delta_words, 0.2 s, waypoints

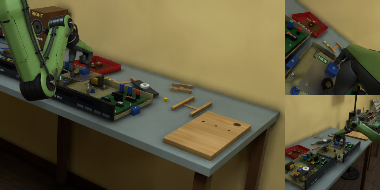R -187 588 1696, 5 100 0, 62 -3 78, 46, tips 15 6 125, 15 88 126, 6 46 63, -10 43 55. Base. Camera 682, 3 37 93, 100 -8 0

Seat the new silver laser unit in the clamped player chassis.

R left 7 down 19 away 4 ccw 3 close 15t501522498i502477499m500500500r500500500 B500500500
